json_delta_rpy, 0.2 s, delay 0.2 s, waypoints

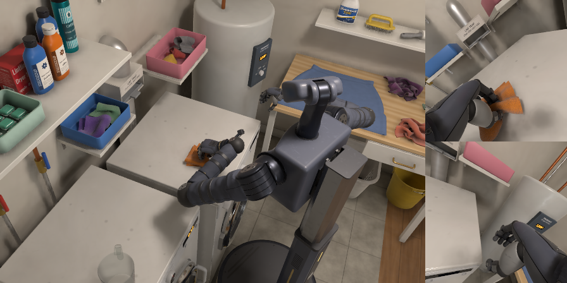R 459 -376 986, 22 11 -97, 97 -15 21, 42, tips 15 19 124, 21 75 125, 4 75 125, -13 76 122, -27 78 109. L 485 14 887, 24 2 -97, -94 -26 -24, 7, tips 14 -35 124, 21 -57 125, 4 -58 125, -13 -53 122, -28 -54 109. Base. Camera -346 933 2224, 46 -53 -71, -71 -70 6

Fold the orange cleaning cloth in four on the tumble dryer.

{"right": {"position": {"x": -0.2, "y": -0.1, "z": 0.2}, "thumb": {"thumb_x": 0.1, "thumb_y": -0.2, "thumb_z": 0.0}, "index": {"index_x": 0.0, "index_y": 0.1, "index_z": 0.0}, "middle": {"middle_x": 0.0, "middle_y": 0.3, "middle_z": 0.0}, "ring": {"ring_x": 0.0, "ring_y": -0.2, "ring_z": 0.0}, "little": {"little_x": 0.1, "little_y": 0.2, "little_z": -0.2}}, "left": {"position": {"x": -1.4, "y": 2.1, "z": 0.8}, "rotation": {"roll": -0.2, "pitch": 3.0, "yaw": 2.3}, "grip": 0.20, "thumb": {"thumb_x": 1.0, "thumb_y": 4.5, "thumb_z": -0.1}, "index": {"index_x": 0.3, "index_y": -5.6, "index_z": -0.4}, "middle": {"middle_x": 0.0, "middle_y": -4.7, "middle_z": -0.2}, "ring": {"ring_x": 1.0, "ring_y": -10.3, "ring_z": -1.2}, "little": {"little_x": 0.0, "little_y": -9.2, "little_z": 0.0}}}
